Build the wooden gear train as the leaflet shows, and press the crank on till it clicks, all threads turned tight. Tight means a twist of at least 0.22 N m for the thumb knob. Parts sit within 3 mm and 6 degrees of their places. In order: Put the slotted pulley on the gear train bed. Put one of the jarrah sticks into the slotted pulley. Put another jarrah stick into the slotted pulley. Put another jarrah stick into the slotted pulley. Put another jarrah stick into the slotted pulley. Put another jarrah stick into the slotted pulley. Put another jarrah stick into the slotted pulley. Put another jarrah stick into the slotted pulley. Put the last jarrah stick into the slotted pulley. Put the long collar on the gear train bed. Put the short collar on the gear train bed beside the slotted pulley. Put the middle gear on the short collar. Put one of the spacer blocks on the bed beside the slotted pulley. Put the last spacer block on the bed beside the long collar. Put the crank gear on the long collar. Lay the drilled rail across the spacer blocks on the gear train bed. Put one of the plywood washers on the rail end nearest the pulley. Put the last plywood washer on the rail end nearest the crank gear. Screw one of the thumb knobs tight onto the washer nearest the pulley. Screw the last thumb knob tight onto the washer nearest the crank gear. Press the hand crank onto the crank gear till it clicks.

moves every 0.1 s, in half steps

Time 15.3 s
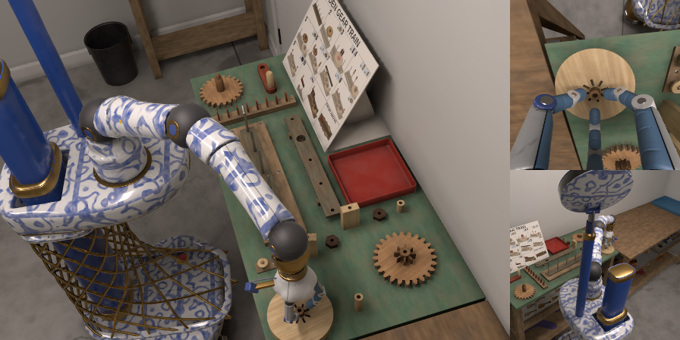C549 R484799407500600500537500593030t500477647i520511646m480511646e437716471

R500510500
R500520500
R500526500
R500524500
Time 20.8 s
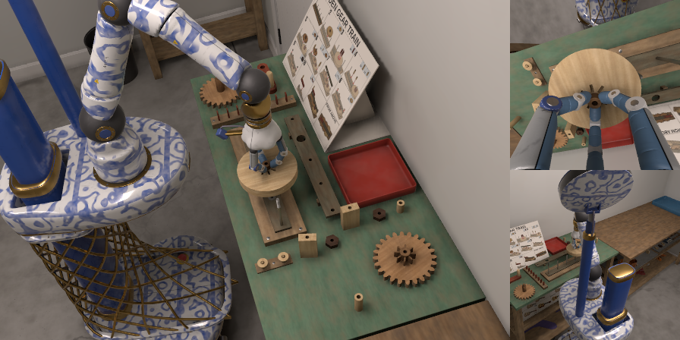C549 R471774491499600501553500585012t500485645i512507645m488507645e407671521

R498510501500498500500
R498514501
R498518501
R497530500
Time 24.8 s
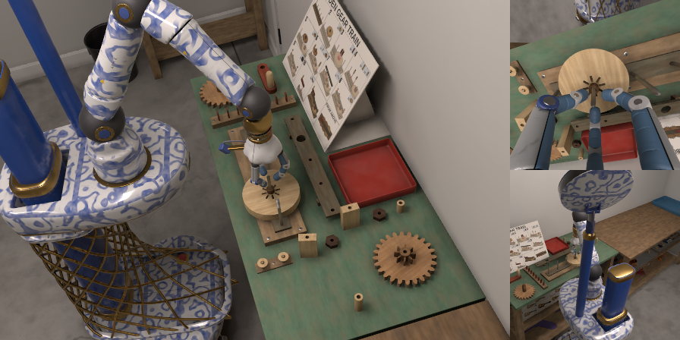C549 R470784492500600501552499585023t500481647i516510647m483510647e414674522

R462446546500506500500t500505500i496497500m504497500
R438490571500508503500t500506498i493496497m507496497
R428514587500508503500t500515492i481489489m519489489
R427518590500508500500t500503499i496498499m503498499
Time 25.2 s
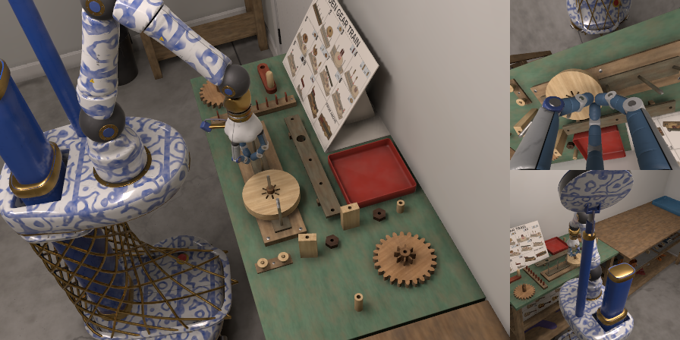C549 R457781507500600500557500582000t500491643i506503642m493503642e399667523

R428518591500508500500t500505498i494497497m506497497
R431518594501508502500t500494503i507504504m494504504
R439518598501510502500
R447518602501510502500i506504503
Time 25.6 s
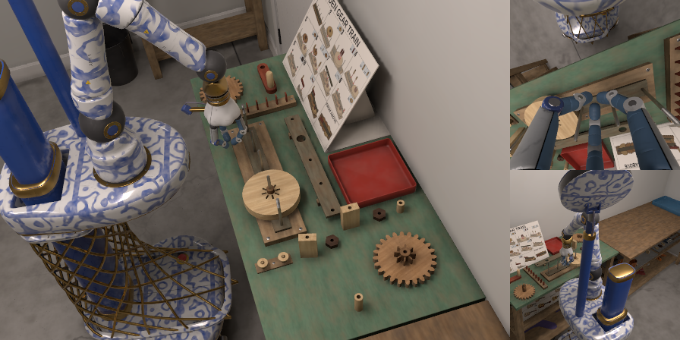C549 R445785524500600499561500579008t500487645i510506645m489506645e388664522

R453518608501508502500t500498501
R462518609503508500500
R471520612503510500500
R476520615503510500500e512510556
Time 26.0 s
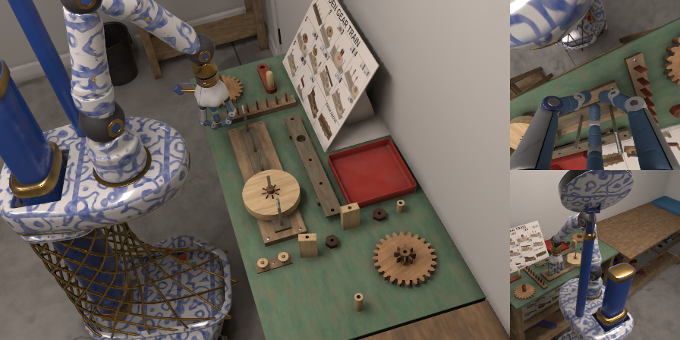C549 R436789549500600499567501574013t500485646i513508646m487507646e387665527

R480520617503510500500e511514564
R483520610503508500500
R487524582501506502500
R492528553501504502500
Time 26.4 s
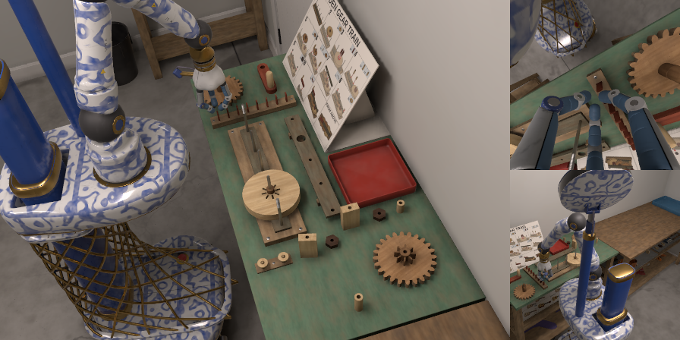C549 R433794569500600498571501570013t500485646i513508646m487507646e390668540

R498520527
R500508510
hold
hold
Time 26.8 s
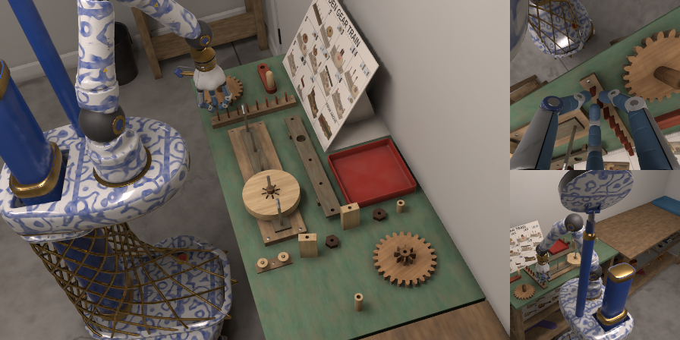C549 R433796571500600499572501570013t500485646i513508646m487507646e391670544

R500518500502502499500
R497534500502504499500
R499526498
R500508500
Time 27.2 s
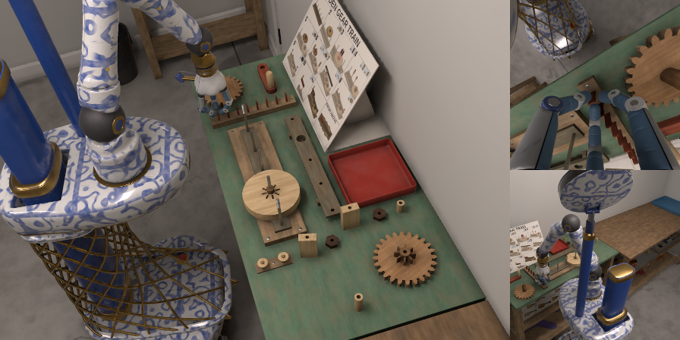C549 R433801571500600500573500568013t500485646i513508646m487507646e393671547

hold
R500500500t500502500i498499500m502499500
Rt500505500i496498500m504498500
Ri496497500m504498500
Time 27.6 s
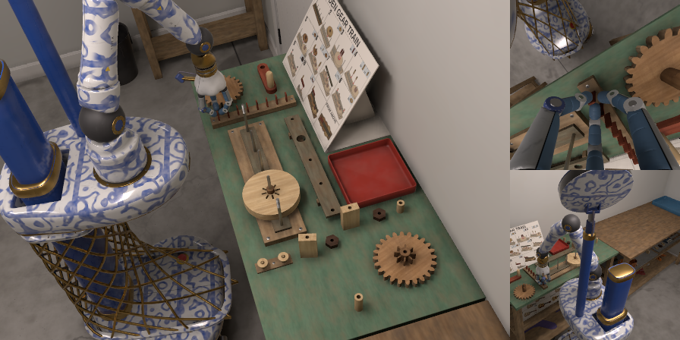C549 R433801571500600500573500569008t500488647i511506647m489506647e393671547

Rt500505500i496497500m504498500
Rt500505500i496497500m504498500
Rt500499500i495498500m500499500
Rt500501499i498499499m502498499
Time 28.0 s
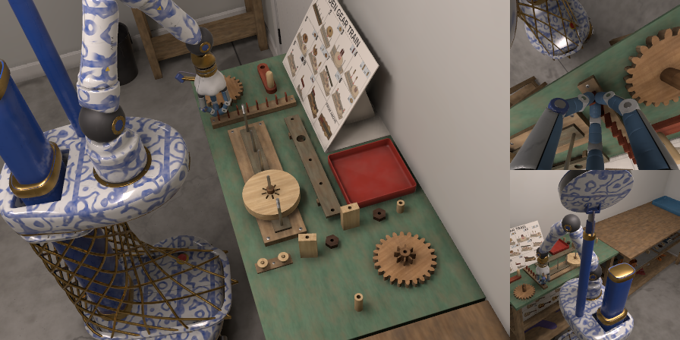C549 R433801571500600500573500569003t500490647i507504647m491505647e393671547

Rt500503498i498499498m504497498
Ri500500499m504498498
Rt500503499m503498498
Ri499499499
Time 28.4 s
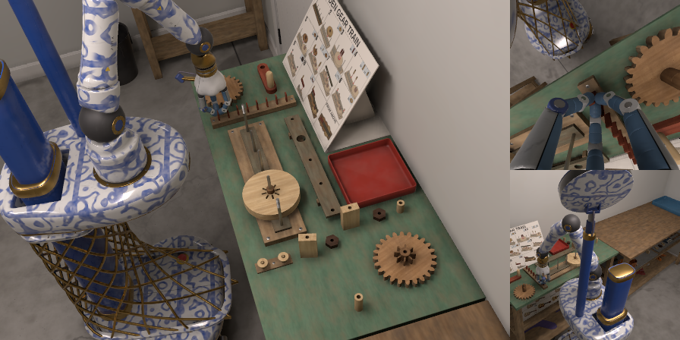C549 R433801571500600500573500569002t500491647i507504647m492506647e393671547

hold
hold
R501474492
R503450480
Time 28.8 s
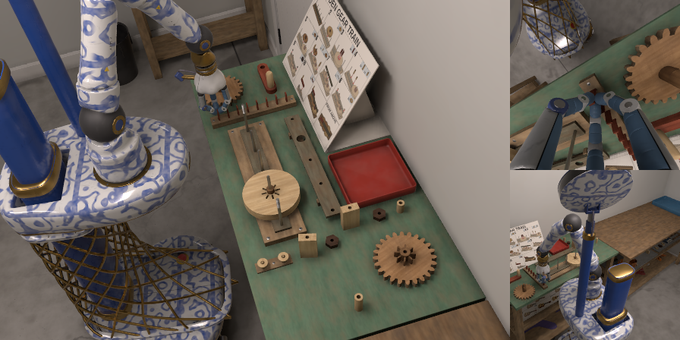C549 R433799571500600500573500569002t500491647i507504646m492506647e392670545

R508450447
R514468415
R517476400
R518478397
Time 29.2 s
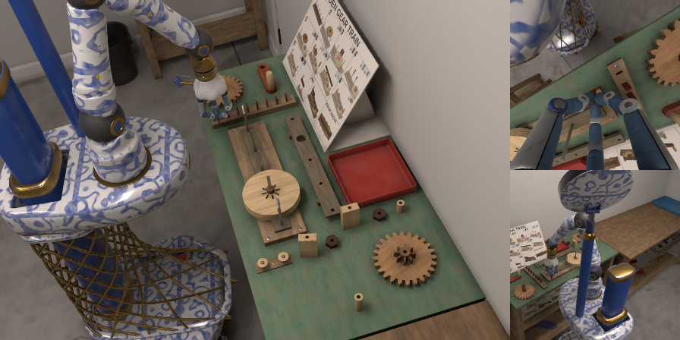C549 R436790553500600501573499569002t500491647i507504646m492506647e388666532

R522478399
R527478400
R536478401
R542478403
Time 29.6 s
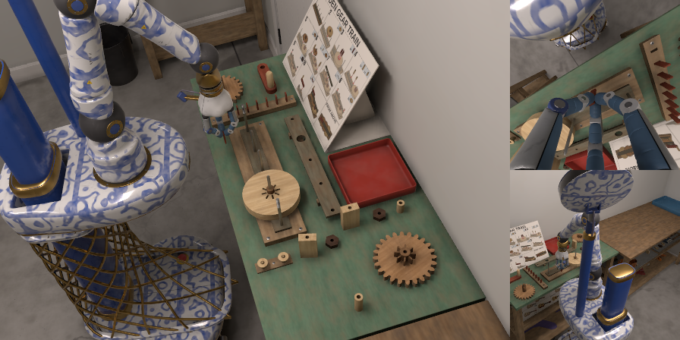C549 R441785532500600501573499569002t500491647i507504646m492506647e386664523

R552478406
R557478410
R564480415
R569480418e552514519
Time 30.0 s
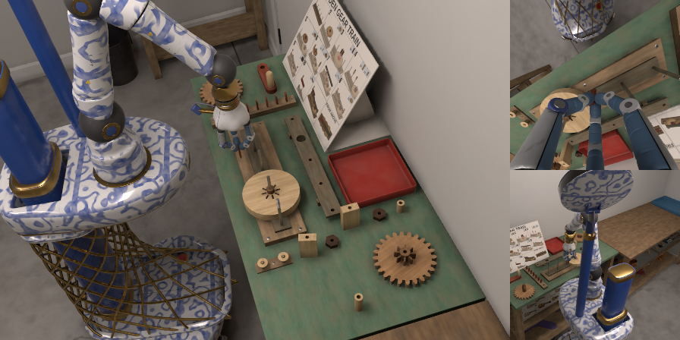C549 R453781514500600501573499569002t500491647i507504646m492506647e391665522

R573482420
R570486423
R560510433
R546534448
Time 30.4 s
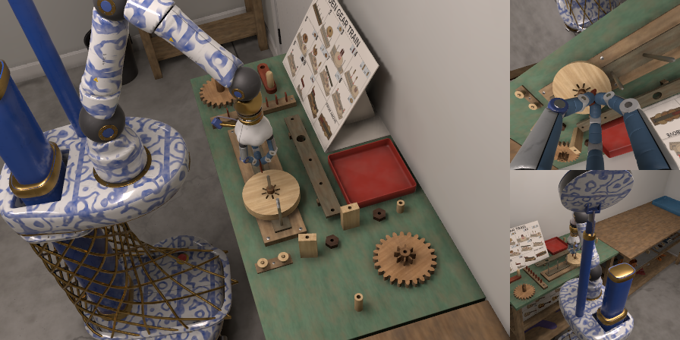C549 R467781499499600501573500569002t500491647i507504646m492506647e405670525

R527548470
R510546487
R500528497
hold
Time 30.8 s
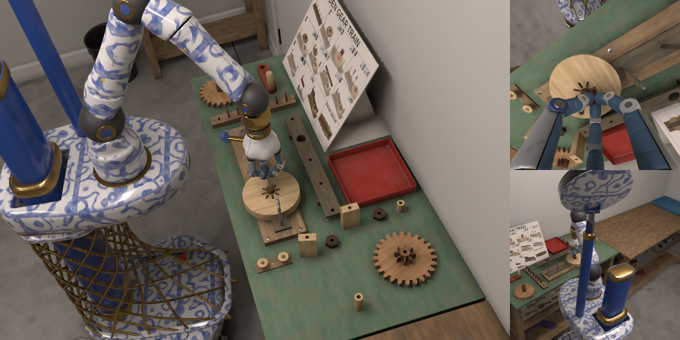C549 R469788496500600501573500569002t500491647i507504646m492506647e413674525

hold
hold
R500502500499504498500
R500504500497508500500
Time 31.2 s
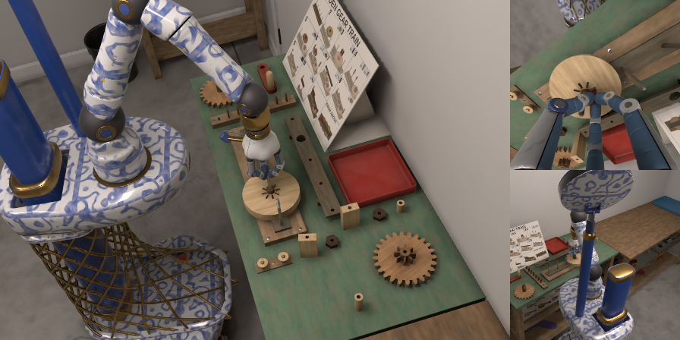C549 R469789496501600500574500567002t500491647i507504646m492506647e413674525

R502506499
R502508499
R500510500
R500510500
